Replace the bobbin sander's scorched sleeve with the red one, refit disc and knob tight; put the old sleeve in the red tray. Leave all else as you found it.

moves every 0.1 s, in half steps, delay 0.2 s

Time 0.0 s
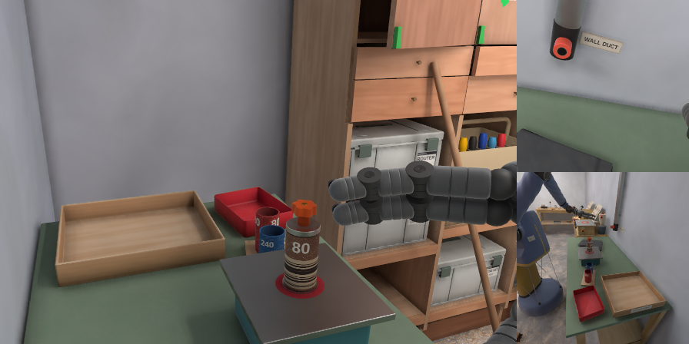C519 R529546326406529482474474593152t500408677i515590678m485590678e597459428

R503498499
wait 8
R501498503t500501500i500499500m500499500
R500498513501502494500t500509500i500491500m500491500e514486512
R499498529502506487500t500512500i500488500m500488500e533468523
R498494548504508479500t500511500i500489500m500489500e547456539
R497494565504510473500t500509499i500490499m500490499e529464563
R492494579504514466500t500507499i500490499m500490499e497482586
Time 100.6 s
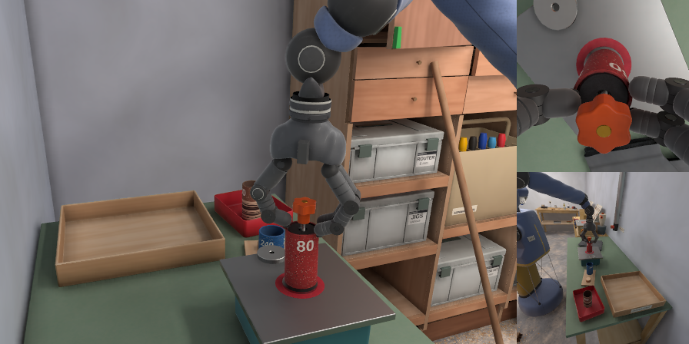C519 R519581415499600500597501476038t500470659i515530660m485530660e584472503

R503514499
R501516498t500496503
R501518498
Rt500495504
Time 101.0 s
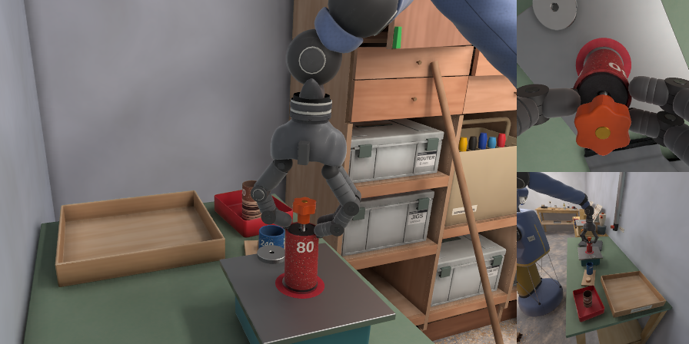C519 R519582415499600500597501476038t500470659i515530660m485530660e583472503

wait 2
R503510499t500492505i500502500m500502500
R503506499t500491505
R503502499t500491505
R501498498t500491506
R501486498t500492505
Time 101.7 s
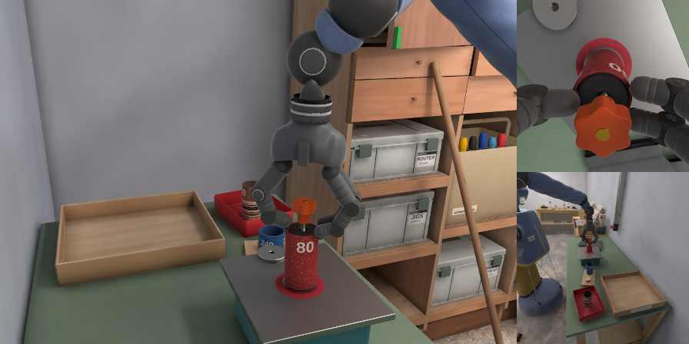C519 R519582415499600500597501476040t500469658i515531660m485531660e583472503

R501474498
R504464497500496500500t500500499
R505462498t500505496e515482492
R504476497500500500500t500506496
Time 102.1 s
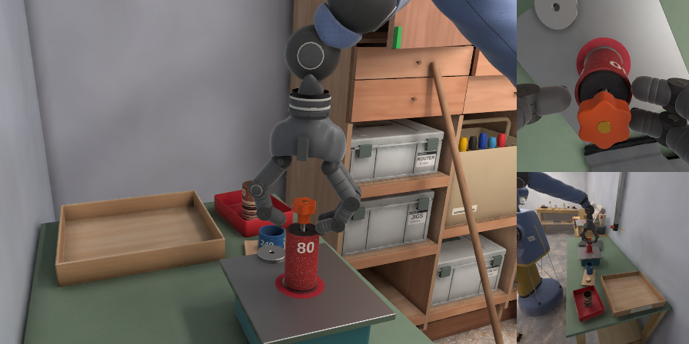C519 R519580415500600500597500476049t500461663i515532660m485532660e584471503

R502492496501502498500
R501500498501502498500
hold
hold
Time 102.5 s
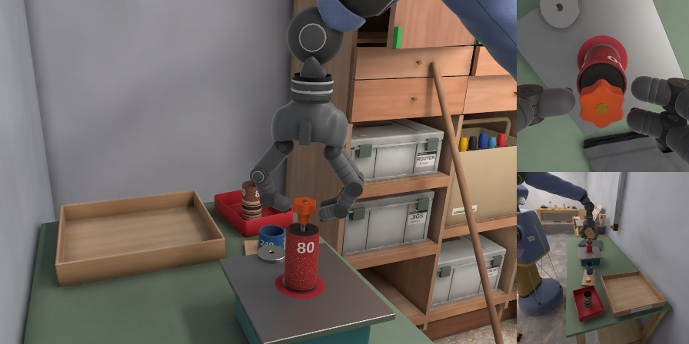C519 R519575415500600500597500477044t500466659i515532660m485532660e587469502

hold
R502496496500498500500t500507500i500491500m500491500
R502496496500496500500i500489500m500489500
R504496497500496500500i500493500m500493500
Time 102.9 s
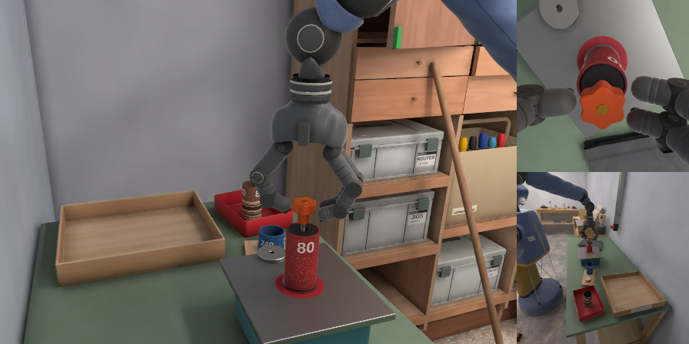C519 R519575415501600500597500477043t500466659i515532660m485532660e586469502

R504498497500496500500t500503500i500495500m500495500
R501498498500496500500t500501498i500498498m500498498
R501498498502494501500t500508495i500492496m500493496
Rt500515491i500487493m500488493
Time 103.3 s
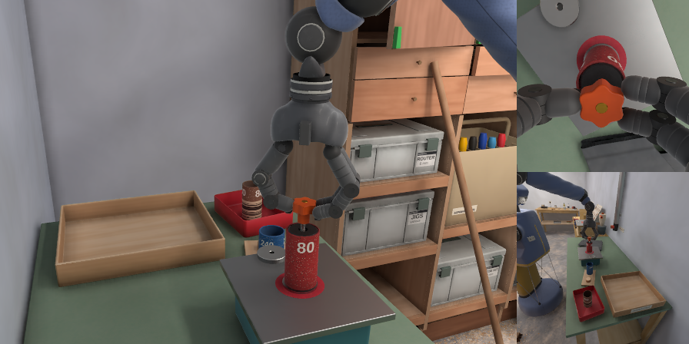C519 R519575415501600500598499479029t500472659i515524661m485524660e587468502

R504496497499490502500t500516492i500486493m500487494
R504494497499456502500t500517493i500485494m500486495
R503494499500420500500t500515494i500486495m500488496e516480486
R504494497500402500500i500487495
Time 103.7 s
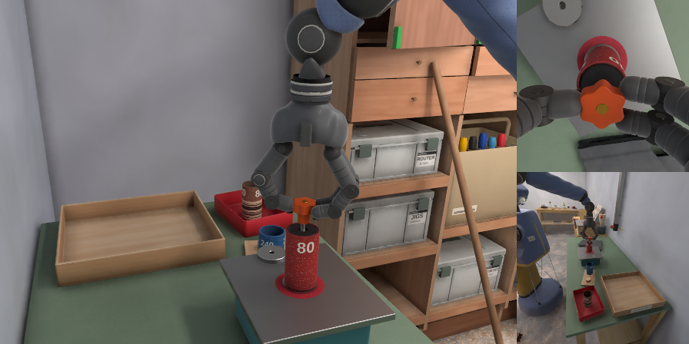C519 R519575415500600500599500484025t500474657i515522659m485521659e587468502

R504494497500398500500t500513494i500488495m500489496
R501494498500398500500t500512494i500489495m500491496e521474479
R502494496500396500500t500510495i500490496m500492496
R504494497500396500500t500509496i500491496m500492497
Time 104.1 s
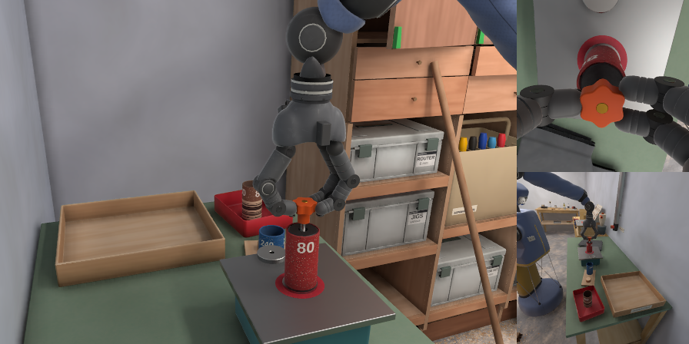C519 R519575415500600500588500547025t500474658i515522660m485521660e591463499

R502494496500396500500t500508496m500493497e526474475
R502494496500396500500i500492496
R504492497500396500500
R502492496498394499500m500494497e527474473
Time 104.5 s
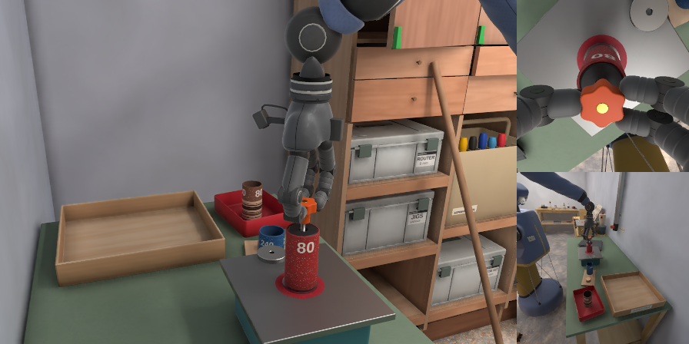C519 R519575415501600501531499595026t500474658i515523660m485521660e597457493

R502492496498394499500t500507497e528472471
R504492497499396502500e527474469
R504498497499396502500t500508496m500493497e525478468
R504498497500404500500
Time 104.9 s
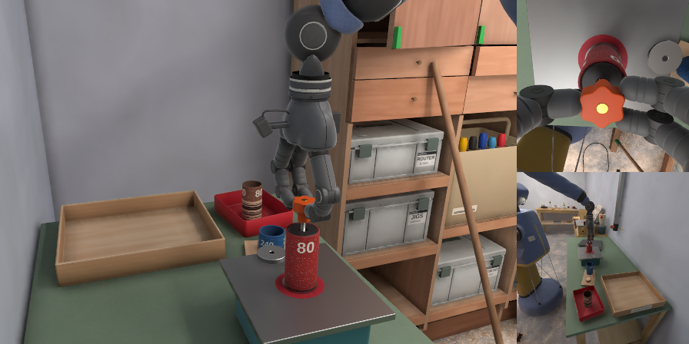C519 R519574415501600500455500589026t500474658i515523660m485522660e603451487

R504498497500442500500
R504498497500480500500
hold
hold
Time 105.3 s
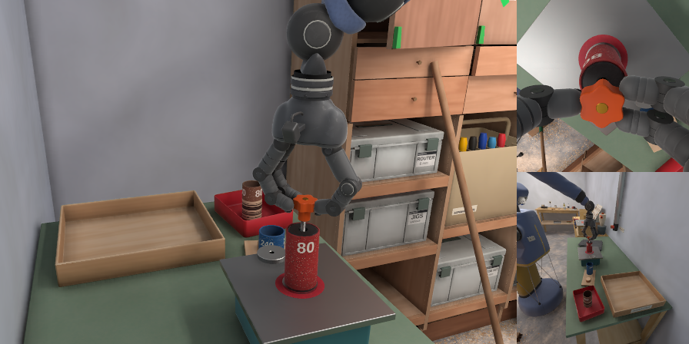C519 R519573415500600501411500545026t500473658i515523660m485522660e608447481

R502484496500504500500e488510514
R500472496500506500500e484512523
R489468490500516500500e481514511
R476474486500528500500t500510496i500491496m500492497e476514490
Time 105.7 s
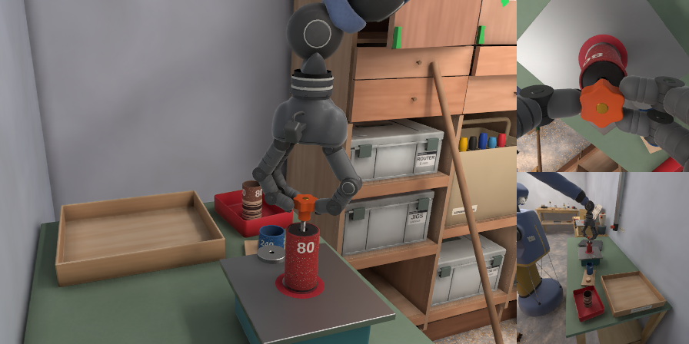C519 R519573415500600500411500545026t500473658i515522660m485521660e608447482

R464486478500534500500
R459498475500536500500e449530486
R459508475500536500500e436542493
R458516477500536500500e440542490
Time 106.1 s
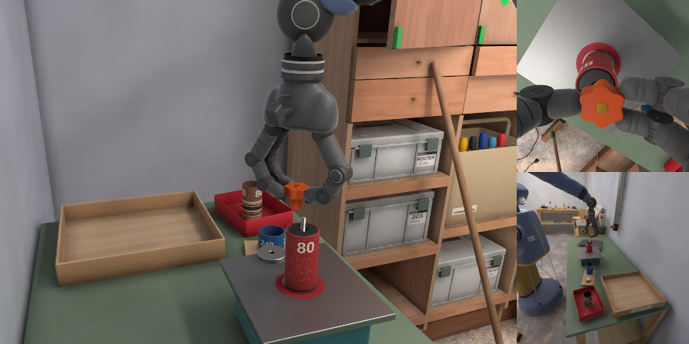C519 R514567413500600500420500559026t500473658i515522660m485521660e604449481

R461536479500534500500e443542485
R468560479502530501500e442546487
R480584486502518501500
R495596493
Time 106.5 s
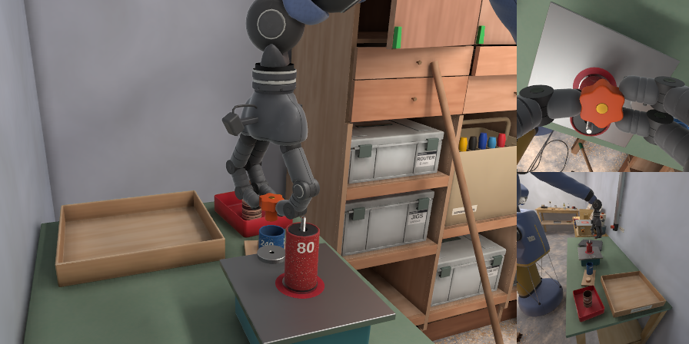C519 R505572408501600500438501578026t500473658i515522660m485521660e592457479

R501596498499502502500
R503586499e444564532
R504564497e452558530
R503540499
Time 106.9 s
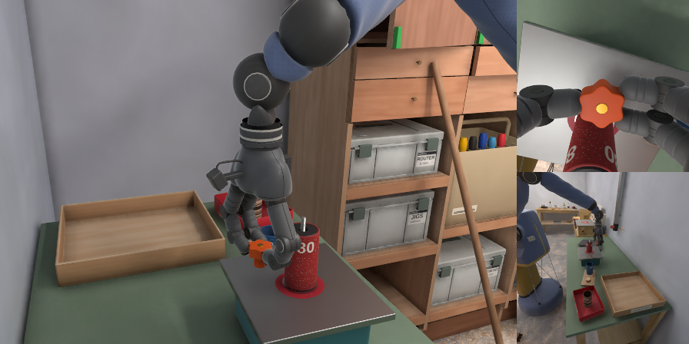C519 R502592406501600500445500583026t500473658i515522660m485521660e581467480

R504514497
R504502497
hold
hold
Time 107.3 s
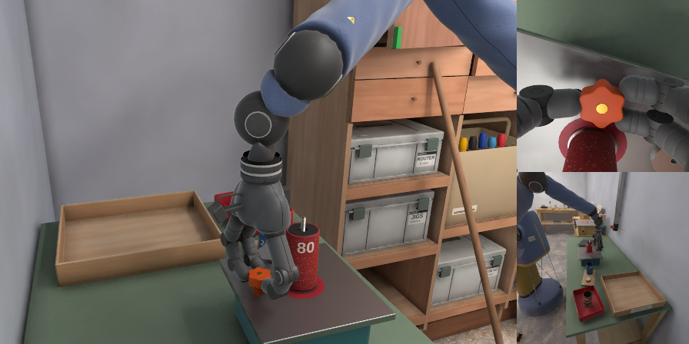C519 R503602406501600500445500583026t500473658i515522660m485521660e575475483

hold
hold
R504498497
R504502497
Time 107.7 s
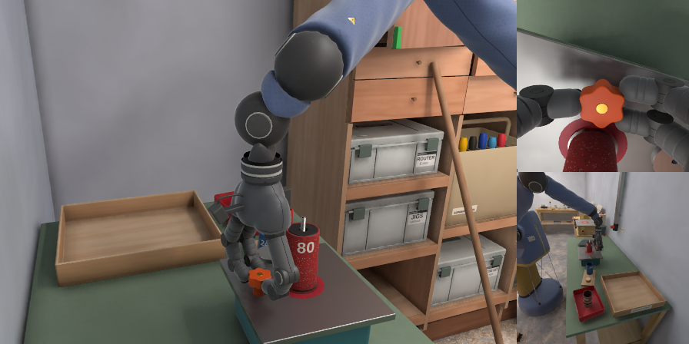C519 R502602406500600500445500583026t500473658i515522660m485521660e575475483

R501506498
R501510498
R501508498
R501496498
hold
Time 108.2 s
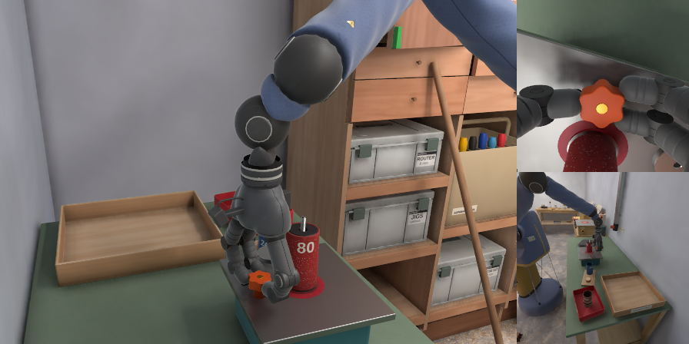C519 R502604406500600500445500583026t500474658i515522659m485521659e574476483

hold
R504498497
hold
hold
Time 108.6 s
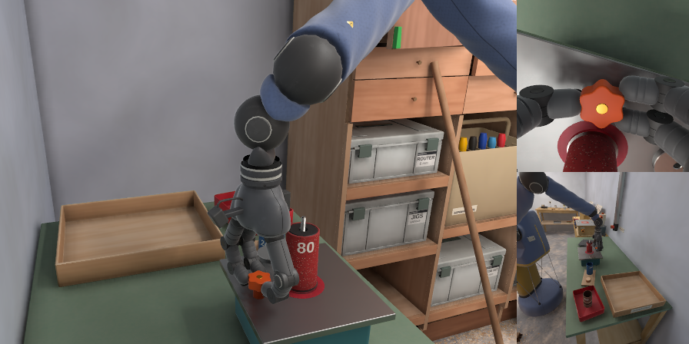C519 R502603406500600500445500583026t500474658i515522660m485521660e574476483

Rt500508496i500492497m500494497
R501496498t500503499i500497499m500497499
R501494498t500499500i500501500m500501500
Rt500498500i500502500m500502500
R503494499t500497500i500503500m500503500
R503492499t500496500i500504500m500504500
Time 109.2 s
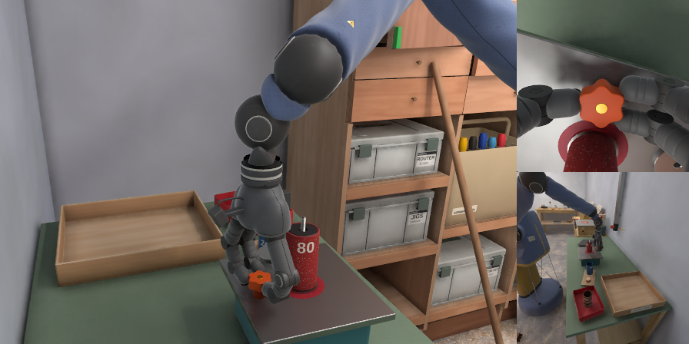C519 R502603406500600500445500583027t500472659i515523660m485522660e575476483

R501482498t500490502i500512502m500513502
R502466496t500490506i500514507m500515507
R502438496m500512507
R504412497t500497504
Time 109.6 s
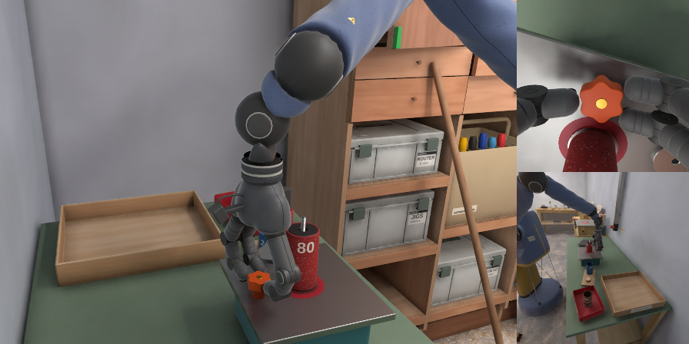C519 R502601406500600500445500583038t500467659i515528660m485527660e575475483

R504396497
R503394499
R501406503500508500500
R502424510500520500500
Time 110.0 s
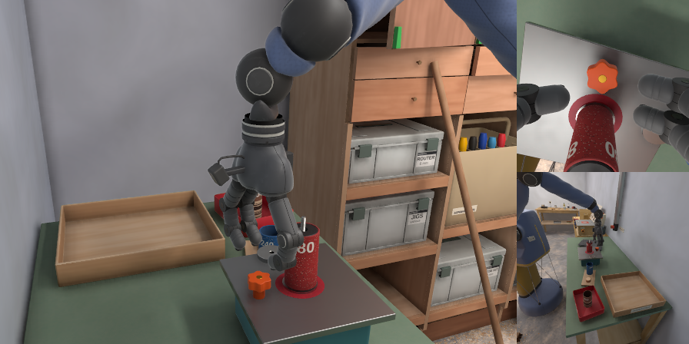C519 R503585406500600500445500583057t500460665i515539667m485539667e582467483

R505452518500528500500t500499501
R507478521503534499500
R506492523503538499500
R505498521500538500500
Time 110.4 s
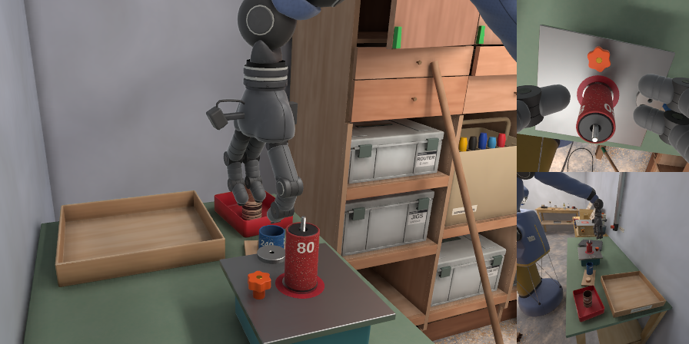C519 R503569409500600499456500590057t500460665i515539667m485539667e588462483

R506498523500538500500
R508498524501538498500
R507498521500536500500
R507498521502536501500
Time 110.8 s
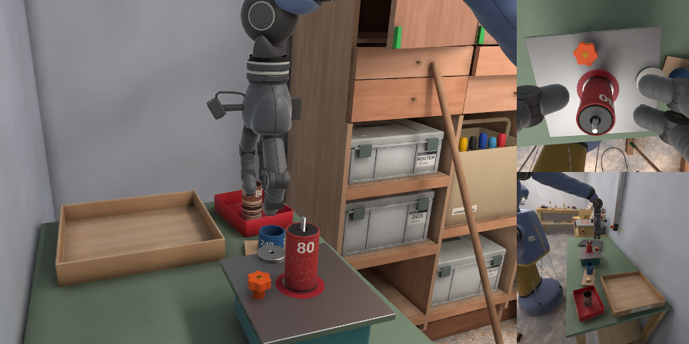C519 R504568414500600500482500598058t500459666i515539667m485539667e588463489

R506496523502538501500e500506518
R507496521500536500500
R507496521500536500500
R506498523500538500500
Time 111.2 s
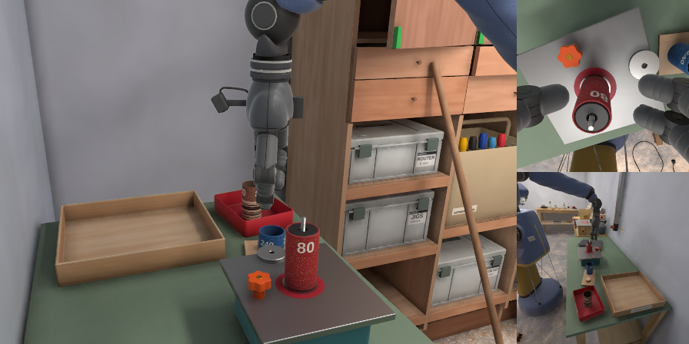C519 R505568420500600500510500599058t500459666i515539667m485539667e588465494

R506498523501538498500
R506498523501536498500
R507498521502536501500
R507498521502538501500
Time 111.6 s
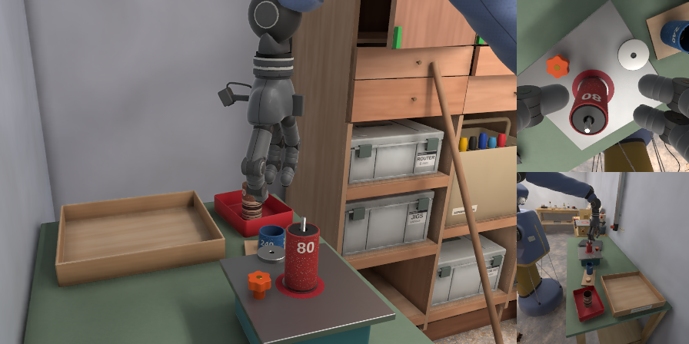C519 R506568425500600500537500593058t500459666i515539667m485539667e588467500

R507498521500538500500e507498513
R506498523500536500500e515488505
R507498521500536500500e511494510
R507502521500536500500
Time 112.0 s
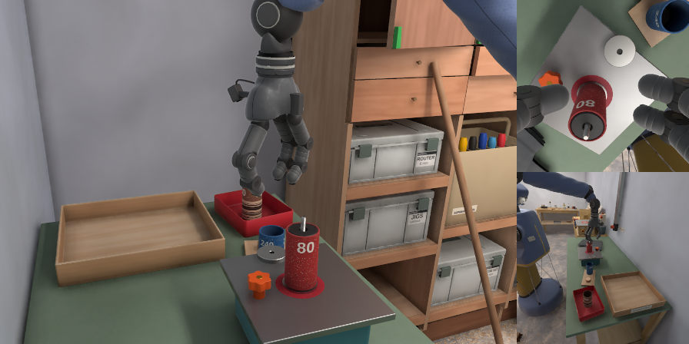C519 R507568430500600500561500579058t500459666i515539667m485539667e589468505

R505516522500536500500
R505536522500534500500
R505566512500522500500
R504592502
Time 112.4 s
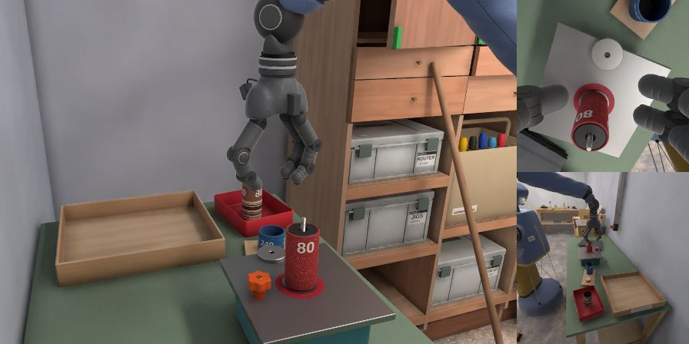C519 R507570435500600500580500560058t500459666i515539667m485539667e591468509

R502600496e462548514
R502592496e460554518
R504566497e466550519
R503542499e478536513
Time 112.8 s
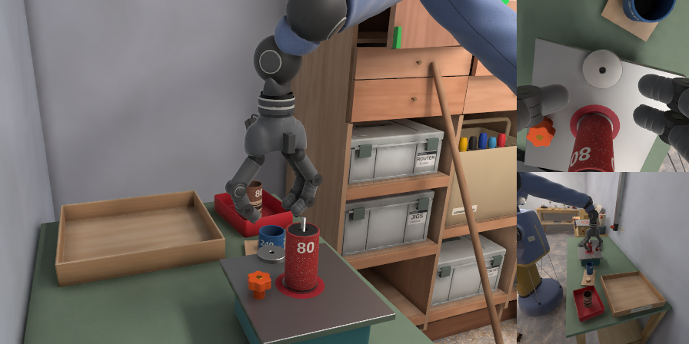C519 R508588437500600500586500552058t500459666i515539667m485539667e584477515

R503516499e488518505
R504502497e493508501
Re496504500
hold
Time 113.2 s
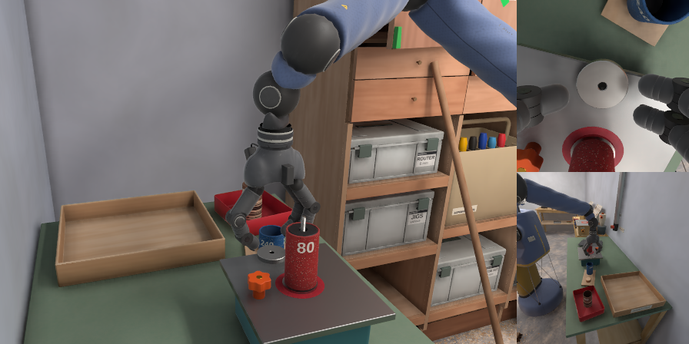C519 R508599437500600500585500552058t500459666i515539667m485539667e579484517

R501500498
R501508498
R501516498
R501522498
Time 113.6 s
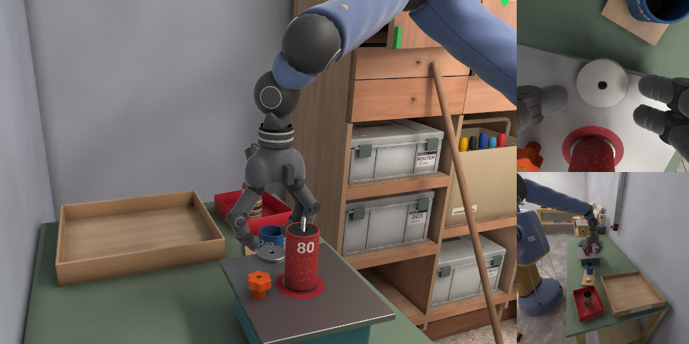C519 R508599437500600500585500552058t500459666i515539667m485539667e579484517

R501520498
R501512498
hold
hold
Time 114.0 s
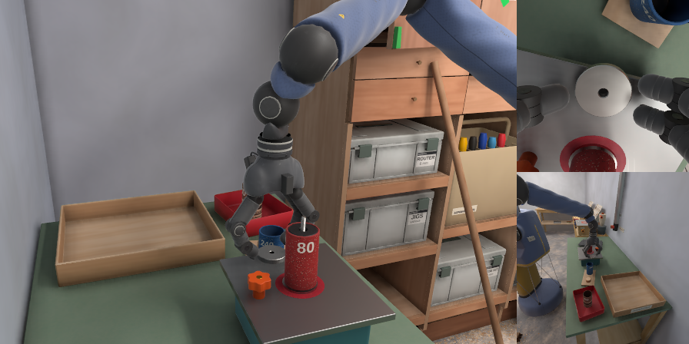C519 R508603437500600500585500552058t500459666i515539667m485539667e578487518

hold
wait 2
R501502498
R501506498
R503508499
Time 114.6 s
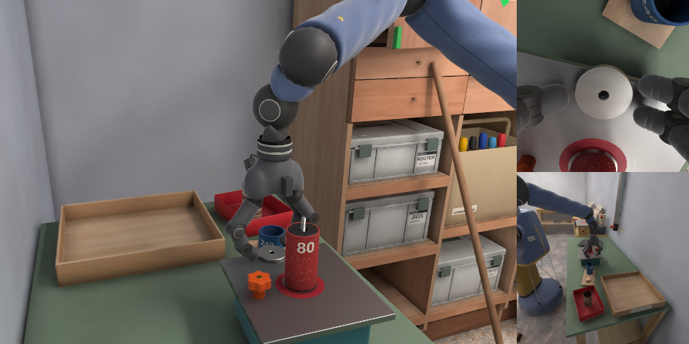C519 R507604437500600500585500552058t500459666i515539667m485539667e577487518

R501498498
R503496499
hold
hold
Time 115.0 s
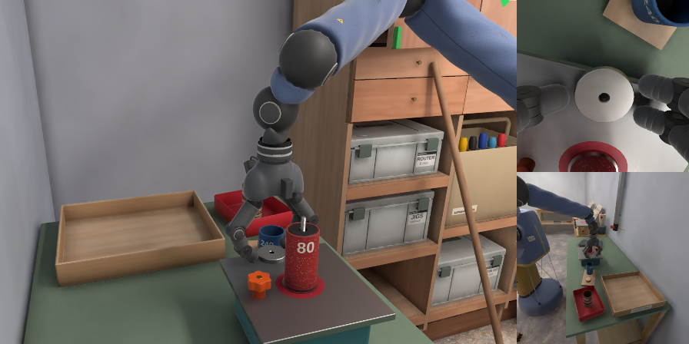C519 R507605437500600499585500552058t500459666i515539667m485539667e577488518

hold
R502498496
Ri500499499m500499499
Rt500505494i500495493m500495493
R503500499t500505493
R503502499i500495495m500496495
Ri500496498m500496498
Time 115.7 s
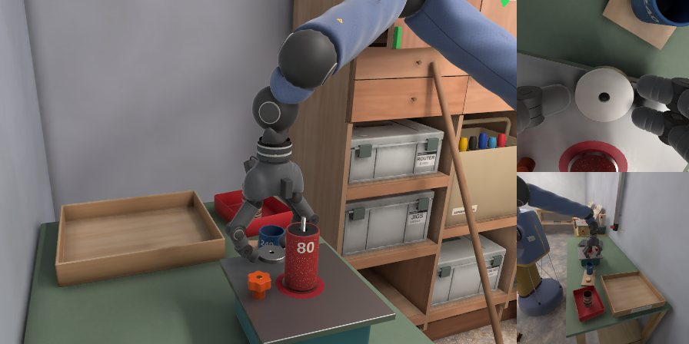C519 R507605437500600500585500552051t500462663i515536663m485536663e577488518

R502500496t500501499i500496500m500496500
Ri500495500m500495500
Rt500503500i500495500m500495500
Rt500499501i500495500m500495500
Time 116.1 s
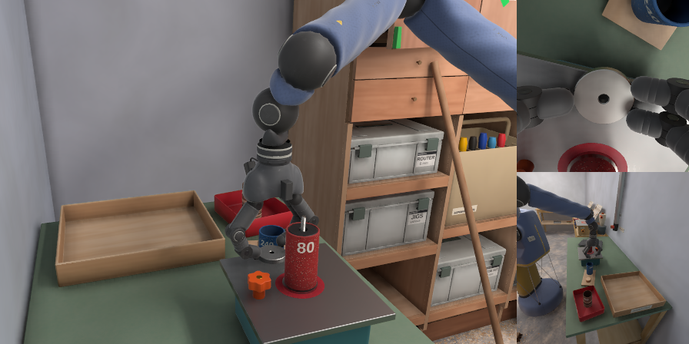C519 R507606437500600500585500552044t500465659i515531660m485531660e577488518

Rt500501500i500499499m500499499
Rt500504499i500498498m500498498
Rt500506498i500498498m500497498
hold
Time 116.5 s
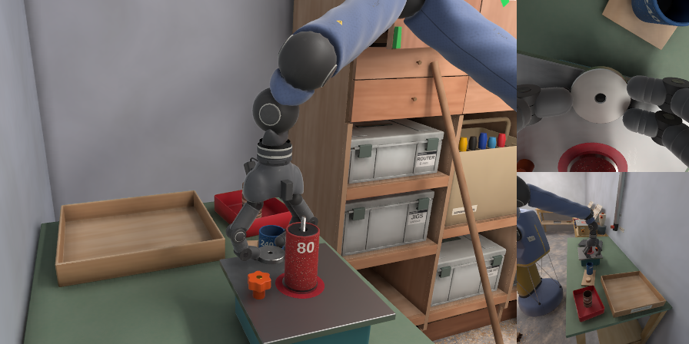C519 R507606437500600500585500552043t500463659i515529660m485529661e577488518

Ri500496499
R503496499
R503492499
R502484496502498501500
R503476495502494501500
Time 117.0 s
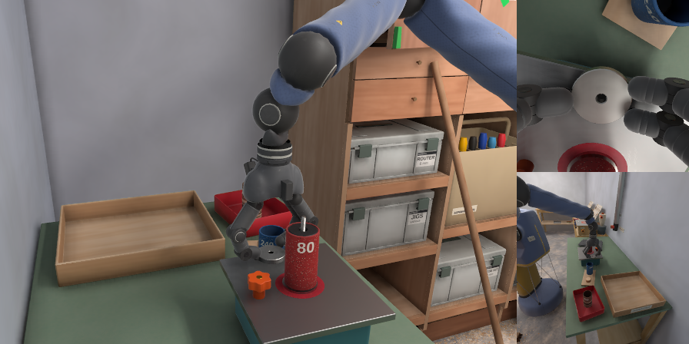C519 R508605437500600500585500552043t500464659i515530660m485530660e577488518

R504458491500488500500
R504436491500482500500
R507420490500478500500
R508416488500476500500e528454476
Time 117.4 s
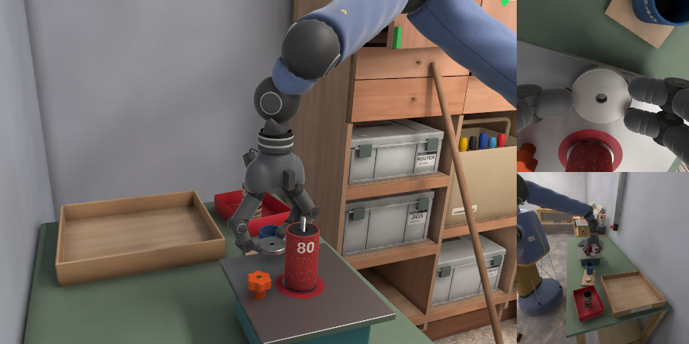C519 R508599436500600500582500557043t500464659i515530660m485530660e578485517

R507418486501476498500
R507416486501476498500
R512424477500474500500
R518438464500470500500
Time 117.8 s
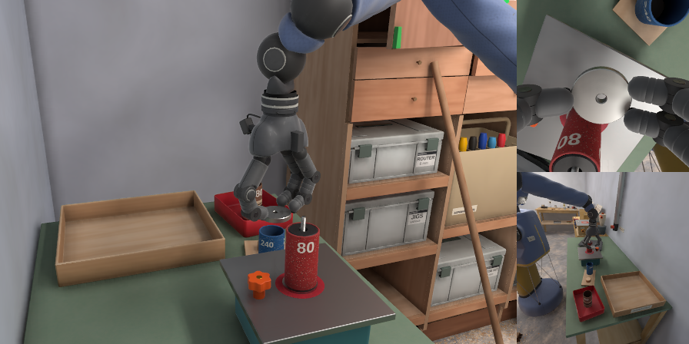C519 R509582434500600500571500571043t500464659i515530660m485530660e585476513

R527458451502468501500
R531478437502466501500
R535492435500466500500e500486464
R533500438499468497500e498490468
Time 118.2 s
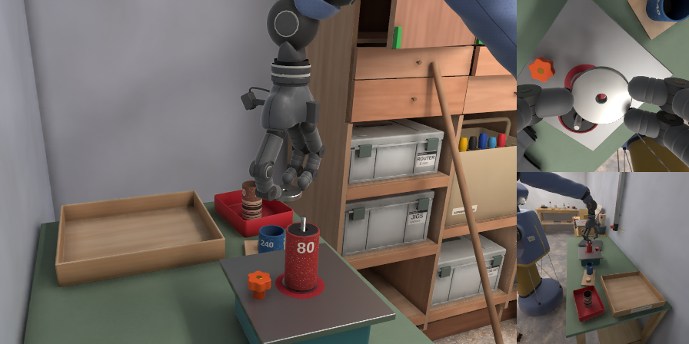C519 R513571426500600500553500585043t500464659i515530660m485530660e590468507

R524506456498476499500
R512514477500484500500
R504512491500492500500
R502504496
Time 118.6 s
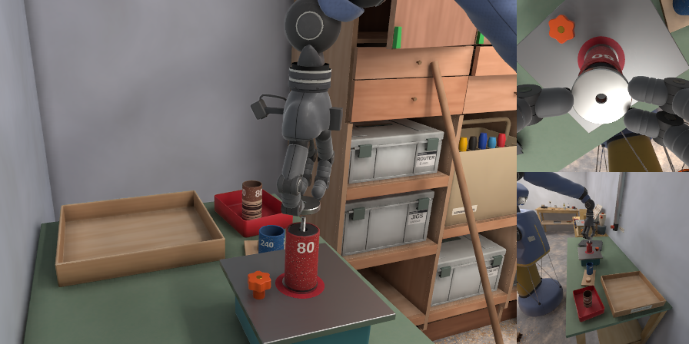C519 R519572415500600500534500594043t500464659i515530660m485530660e590465500

hold
hold
hold
R504500497
R505506498
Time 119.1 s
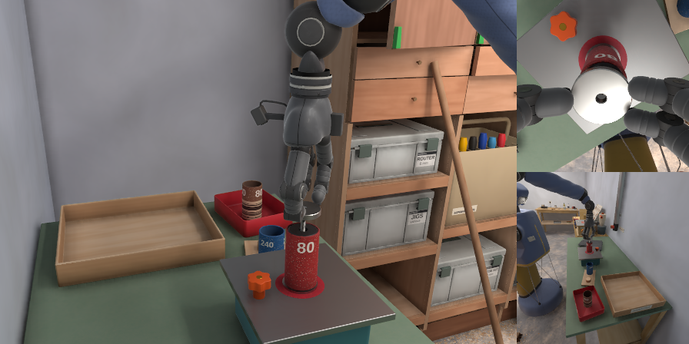C519 R519573415500600500532500595043t500464659i515530660m485530660e589466500

R504508500t500506497i500497499
R504508500
R503508499
R504510497
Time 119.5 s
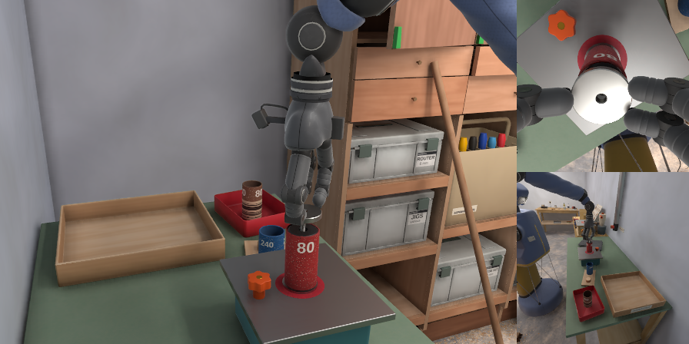C519 R519575415500600500532500595043t500464659i515530660m485530660e589466501

R504510497
R504508497
R504508497
R504508497
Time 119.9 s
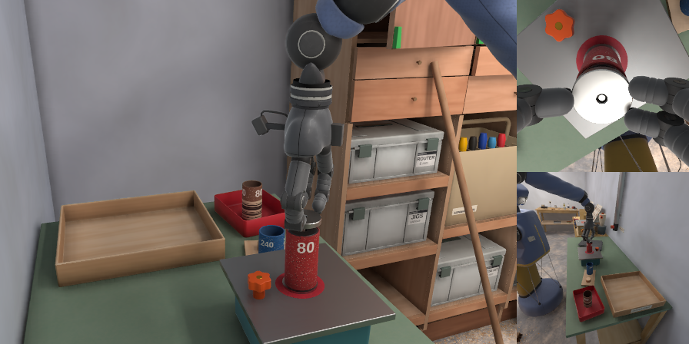C519 R519577415500600500532500595043t500464659i515530660m485530660e588467501

R504508497
R504508497
R504510497
R504508497
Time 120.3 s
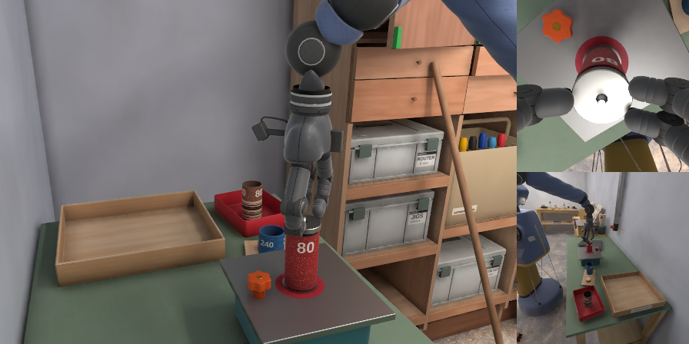C519 R519579415500600500532500595043t500464659i515530660m485530660e587469501

R504508497
R501498498
R501496498
hold
hold
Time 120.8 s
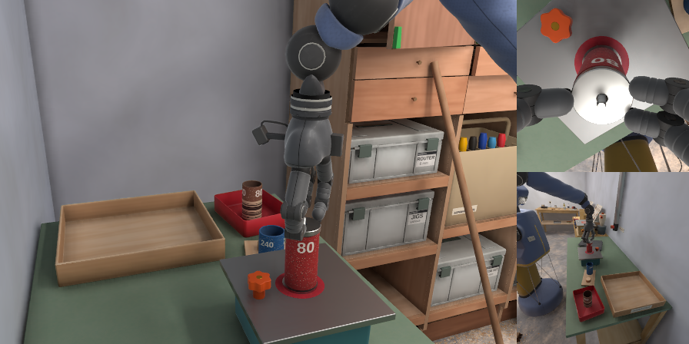C519 R519581415500600500532500595043t500464658i515530660m485530660e586469502

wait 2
R502496496t500504499i500497499m500497500
R502494496t500501500i500499500m500499500
Rt500499500i500501500m500501500
R503492499500498500500t500497504i500503500m500503500
R503486499500494500500t500496506i500504500m500504500
R504478497500488500500t500499503i500506503m500506503
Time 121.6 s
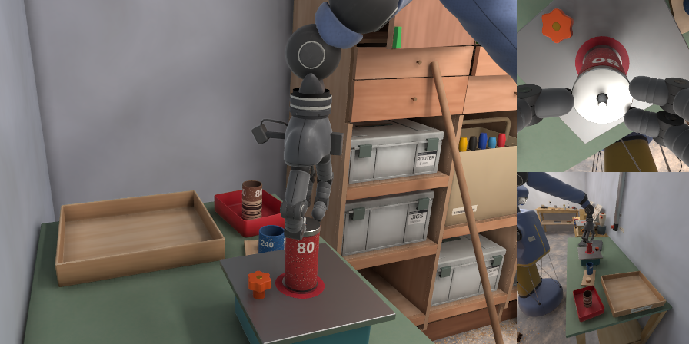C519 R519580415500600500532500595043t500464659i515530661m485530661e586469502

R502466496500478500500t500501500
R500456496500468500500t500501498m500503502
R487460489500464500500
R475472483500462500500
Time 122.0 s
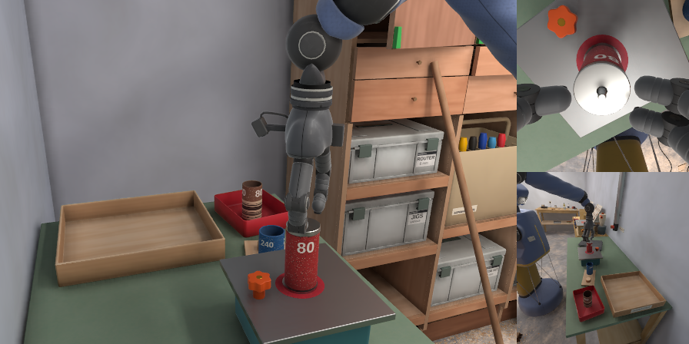C519 R519576415500600500523500597051t500462663i515536663m485536663e588467501

R459486475500460500500
R452498471500460500500
R450508471502462501500
R455516473501462503500
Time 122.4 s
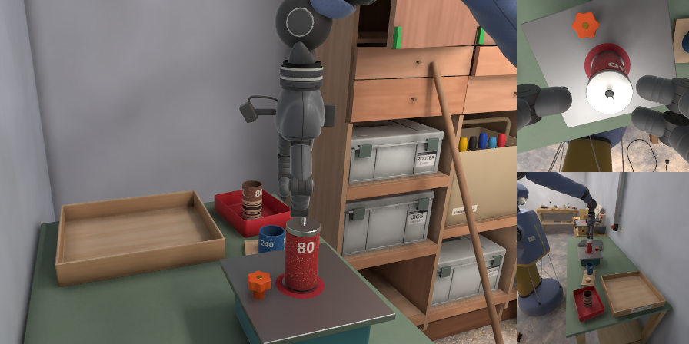C519 R514570412501600500495500600052t500462661i515537663m485537663e590463494

R466534479499462502500
R476554486499462502500e475520479
R488578492499462502500
R498588495499464502500
